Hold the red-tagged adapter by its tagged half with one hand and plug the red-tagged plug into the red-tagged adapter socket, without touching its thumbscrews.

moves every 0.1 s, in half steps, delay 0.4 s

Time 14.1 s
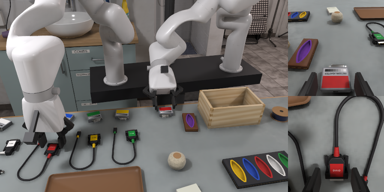C532 R432620385500600498400500505048e436525487 L519620431506544410400500493059e596530514

L500500500
hold
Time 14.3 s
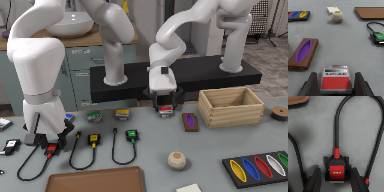C532 R432620384500600498400500505048e436525487 L519621432506544410400500493059e595531514

R500500500
hold
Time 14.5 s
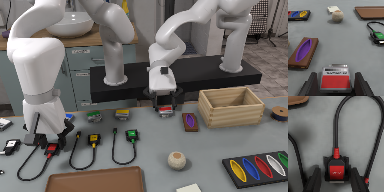C532 R432620384500600498400500504041e436525487 L519620431506544410400500493056e595531514

R500500500500500500460 L500500500500500500460
L500500500500500500460
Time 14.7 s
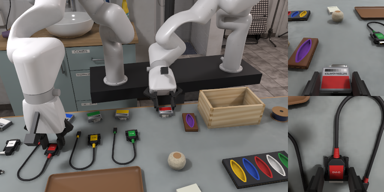C532 R432620384500600498400500504040e436525487 L519621432506544410400500493051e595531514

L500500500500500500490
L500500500500500500490
R500488500 L500500500500500500490
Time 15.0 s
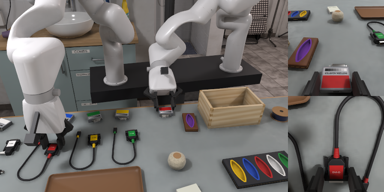C532 R432620384500600498400500504039e436525487 L519620432506544410400500493050e595531514

R502466501
R504436501
